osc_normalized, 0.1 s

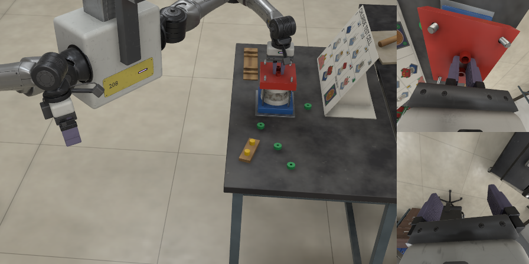R 334 -382 1180, 13 6 -99, 92 -37 10, 94. L 300 526 962, 0 1 -100, -76 -65 0, 17. Base. Camera 1418 -962 2088, -57 55 -61, 69 72 0

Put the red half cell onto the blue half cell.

[0.000, 0.000, 0.000, 0.000, 0.000, 0.000, -1.00, 0.003, 0.004, -0.012, -0.005, 0.003, -0.003, 0.38, 0.000, 0.000, 0.000]
